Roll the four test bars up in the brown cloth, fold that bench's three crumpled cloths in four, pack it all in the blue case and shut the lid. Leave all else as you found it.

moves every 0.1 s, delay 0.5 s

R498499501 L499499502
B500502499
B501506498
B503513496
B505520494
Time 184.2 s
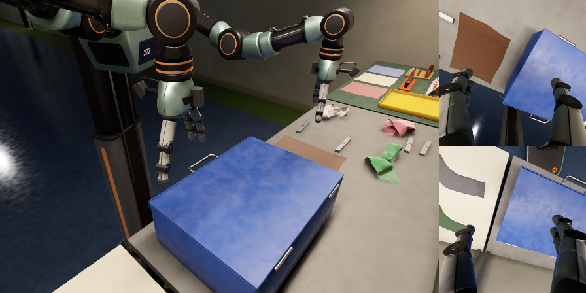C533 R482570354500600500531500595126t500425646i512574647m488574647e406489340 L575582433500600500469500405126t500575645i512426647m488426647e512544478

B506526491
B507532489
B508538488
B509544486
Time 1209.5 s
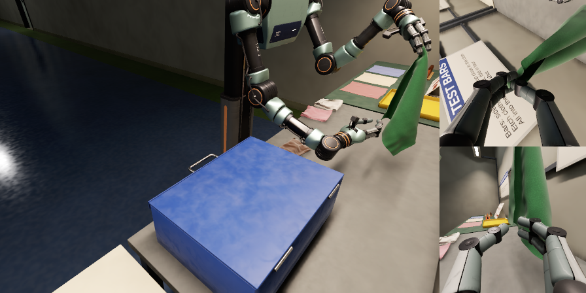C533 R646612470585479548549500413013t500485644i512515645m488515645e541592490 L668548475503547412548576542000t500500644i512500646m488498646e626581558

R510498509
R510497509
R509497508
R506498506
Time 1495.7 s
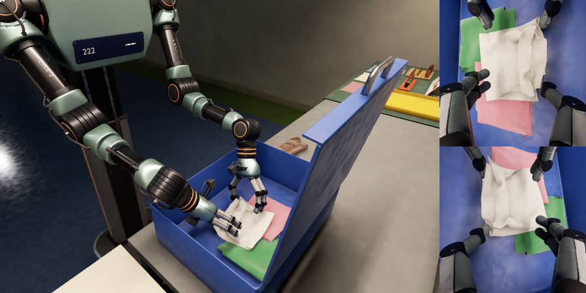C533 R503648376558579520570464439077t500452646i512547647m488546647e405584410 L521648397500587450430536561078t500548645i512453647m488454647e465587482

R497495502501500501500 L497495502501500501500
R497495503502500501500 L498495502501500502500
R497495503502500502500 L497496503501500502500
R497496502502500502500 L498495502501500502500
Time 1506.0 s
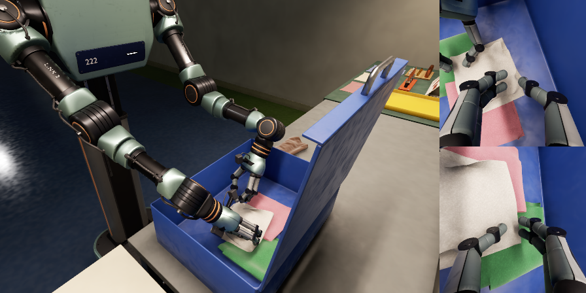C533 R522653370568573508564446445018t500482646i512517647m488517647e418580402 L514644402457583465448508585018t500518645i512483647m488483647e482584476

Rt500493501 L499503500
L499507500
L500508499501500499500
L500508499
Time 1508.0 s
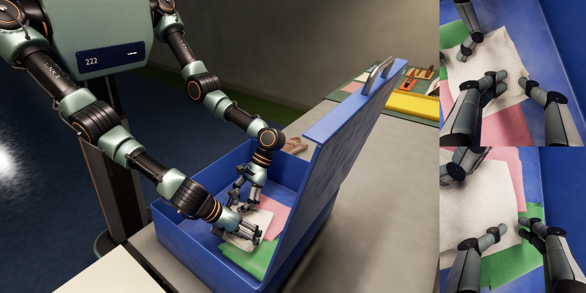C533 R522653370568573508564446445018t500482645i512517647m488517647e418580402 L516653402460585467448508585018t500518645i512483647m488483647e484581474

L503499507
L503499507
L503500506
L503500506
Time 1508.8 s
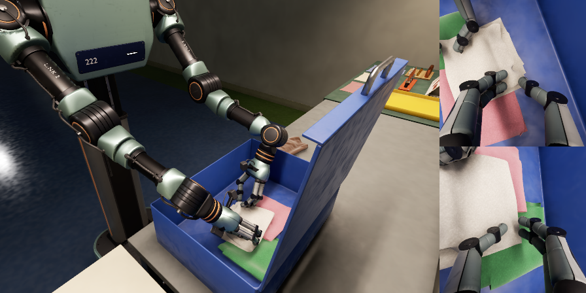C533 R522653370568573508564446445017t500483646i512517647m488517647e418580402 L519653407460585467448508585018t500518645i512483647m488483647e485582477

Rt500493502 L500492503
L500491502
L500490502
L500489501
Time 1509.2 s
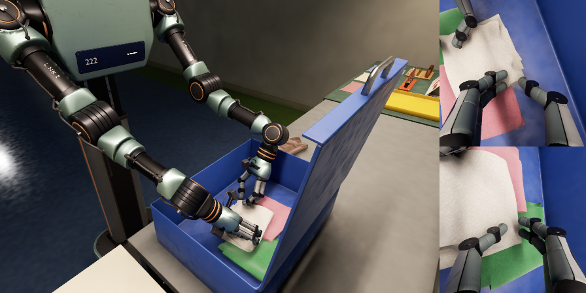C533 R522653370568573508564446445017t500483645i512517647m488517647e418580402 L521652409460585467448509585018t500518645i512483647m488483647e486583479

L499487498
L499485496
L499484495
L499485496
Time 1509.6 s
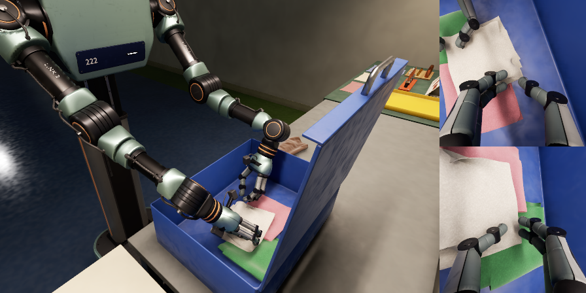C533 R522653370568573508564446445017t500482645i512517647m488517647e418580402 L521649410460585467448508585018t500518645i512483647m488483647e485584480

L499490498
hold
L499499500
hold
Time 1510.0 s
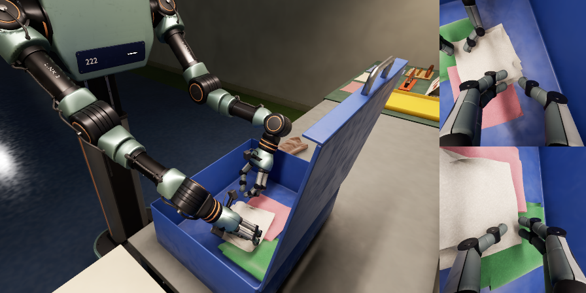C533 R522653370568573508564446445017t500482645i512517647m488517647e418580402 L521643409460585467448508585018t500518645i512483647m488483647e485584480

hold
Rt500493503
hold
hold
L499500500
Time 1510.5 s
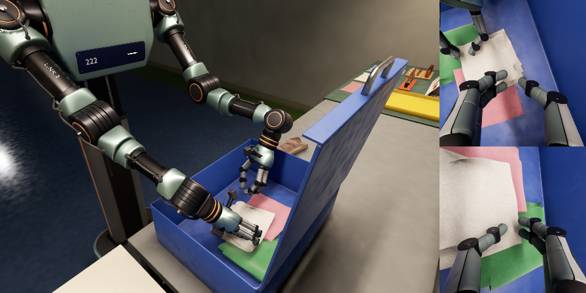C533 R522653370568573508564446445018t500482645i512517647m488517647e418580402 L521641408460585467448508585018t500518645i512483647m488483647e485584480

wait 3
R497497502t500485501i500508500m500508500 L500496500t500509500i500491500m500491500
R497490502t500474500i500516500m500516500 L501493500t500517500i500483500m500483500
R498486502t500464498i500523500m500524500 L501492500t500524500i500476500m500476500
R498484502t500462495i500523500m500524500 L500492500t500522500i500477500m500477500
R495482502501500501500t500470495 L500491501499498500500t500515500
R492480502502500501500t500484496 L500489500498497499500
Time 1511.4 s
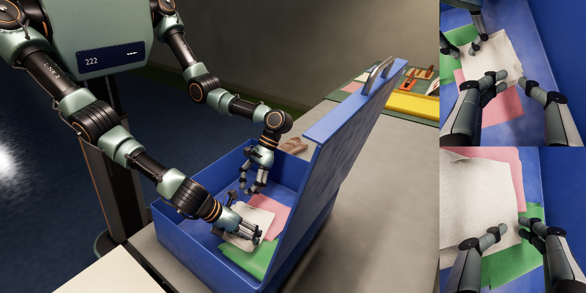C533 R522653370568573508564446445018t500482646i512517647m488517647e417580403 L521641408460585467448508585018t500518645i512483647m488483647e485584480

R487479502504499501500t500508502 L501488500497496498500
R483478502505499502500t500516504 L501486499496494498500
R480478501506499503500t500516504 L501486500496493498500
R479478502506499503500 L501485500496493498500
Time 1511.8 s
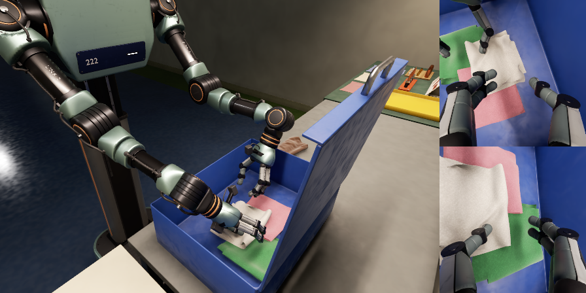C533 R521647370568573508564447445080t500444644i512541647m488541647e415584406 L522638407460585467448508585067t500543646i512459647m488459647e485584480

R480478502506498503500t500504500 L501485500495493498500
R480479502506498503500 L501485499495493498500
R480478502506499503500 L501485499495492498500
R480478502507499503500 L501485499495492498500
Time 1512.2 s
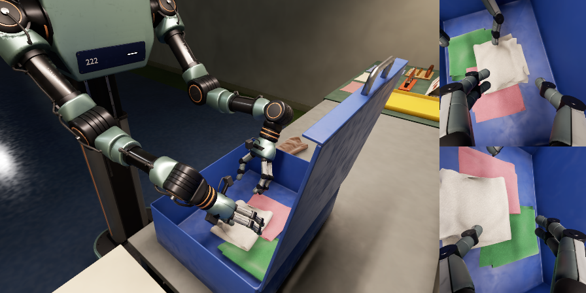C533 R516639371566574513566452442082t500446645i512546647m488546647e411587408 L523633407464584460442514580076t500547646i512454647m488454647e483587483

R480477502507498503500 L501485500495493498500
R482479502506498503500 L501486500496494498500
R488487502 L501491500497496499500
R495495501
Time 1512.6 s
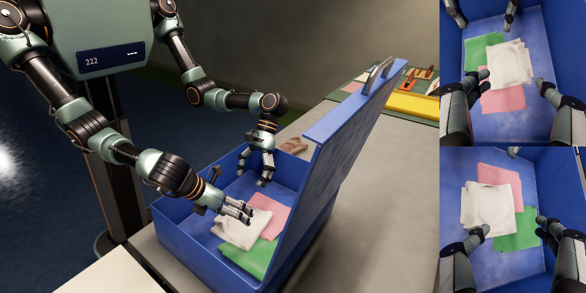C533 R507630372562576521569460440076t500453645i512546647m488546647e407590408 L524627406472583451434521573076t500547646i512454647m488454647e480590487

L499499500
hold
hold
hold
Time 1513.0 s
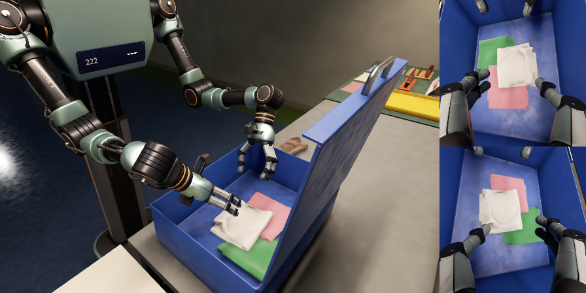C533 R500621373558576528572468438076t500453645i512546647m488546647e405591406 L525621406479580443428527564076t500547646i512454647m488454647e478592490

R499498500
R499498499
L499499501
hold
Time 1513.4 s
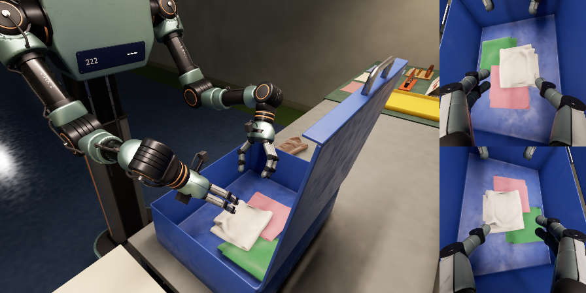C533 R499621373558576529572469438076t500453645i512546647m488546647e405591406 L525621406479579443428527564076t500547646i512454647m488454647e478592490

hold
R497492500500502504500 L494492494504499500500
R495485498499503508500 L489485487507498500500
R495481497498503510500 L487481482508498499500
R494482497499502511500 L487481482509498499500
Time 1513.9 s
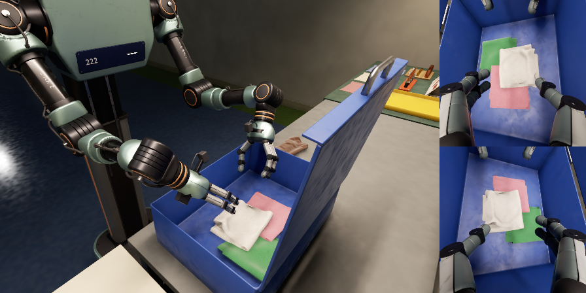C533 R499621372558576529572469438076t500453645i512546647m488546647e405591405 L525621406479579443428527564076t500547646i512454647m488454647e478592490

R495482497499502511500 L487482483509498500500
R495482497498503511500 L487482483509498500500
R495482498498503511500 L487482483509498500500
R496483498499502510500 L488483485508498500500
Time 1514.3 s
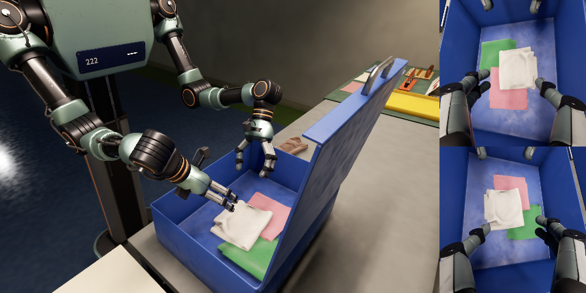C533 R498617371552582526573474436076t500453645i512546647m488546647e408589405 L522617401481584449427522564076t500547646i512454647m488454647e476590483

R497489499499501507500 L492488490505499500500
R498495500
L499499501
hold
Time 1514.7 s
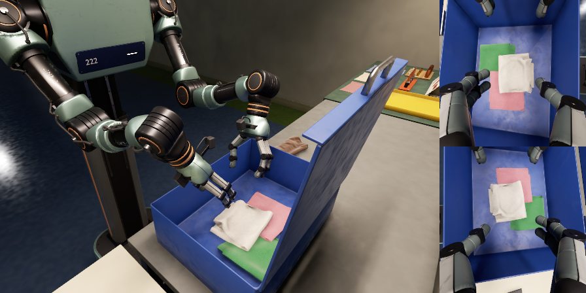C533 R496610370539589523573485434076t500453645i512546647m488546647e414584404 L517610394482590460425514564076t500547646i512454647m488454647e474584470

hold
hold
hold
L500500501
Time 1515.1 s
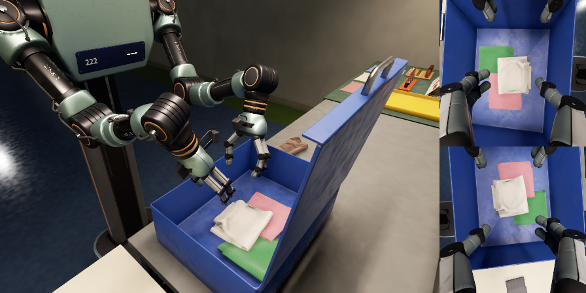C533 R495607369534592522573489433076t500453645i512546647m488546647e417581403 L515607391482592464424511564076t500547646i512454647m488454647e473581466

L500500501
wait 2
B500502500
B499508501
B498517502
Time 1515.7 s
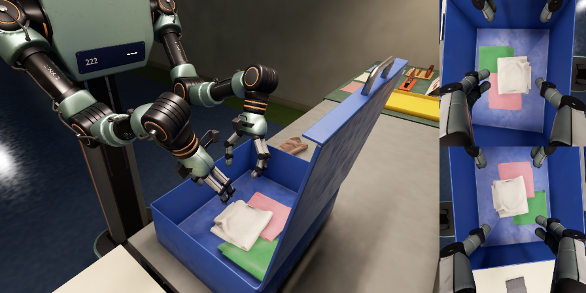C533 R495607369534592522573489433076t500453645i512546647m488546647e417581403 L515607392482591464424511564076t500547646i512454647m488454647e473581466

B496527503
B495536503
B494545504
B493552505
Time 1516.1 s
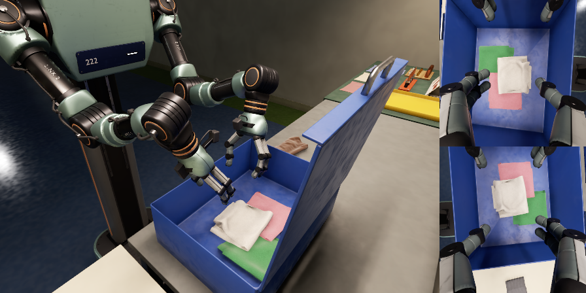C533 R496607370534592522574489433076t500453645i512546647m488546647e417581404 L516607392482592464424511564076t500547646i512454647m488454647e474581467

B492559506
B492563506
B492566506
B491570507
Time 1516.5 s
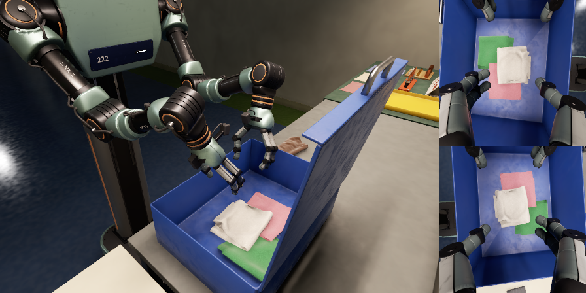C533 R505607383534592522574489434076t500453645i512546647m488546647e426581416 L525607405483591464424511564076t500547646i512454647m488454647e482581480

B490571507
B490572507
B490571507
B491567507
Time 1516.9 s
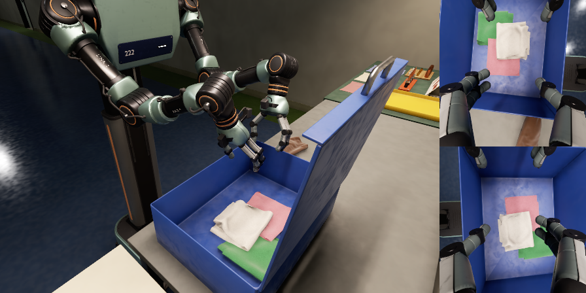C533 R521607407533592523575489435076t500453645i512546647m488546647e442581438 L541607430483591463422511562076t500547646i512454647m488454647e496581503

B492563507
B492560506
B493554505
B494547504
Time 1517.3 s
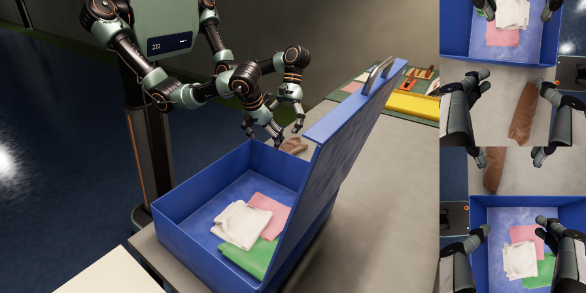C533 R540607435533592523577489437076t500453645i512546647m488546647e459581465 L559607458484591463421511561076t500547646i512454647m488454647e513581531

B495537504
B496529503
B497520502
B499511501
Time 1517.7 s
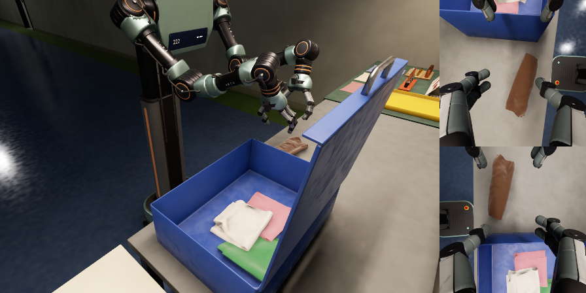C533 R555607459532592524578489438076t500453645i512546647m488546647e474581487 L574607482484591462420511559076t500547646i512454647m488454647e526581554

hold
hold
hold
hold
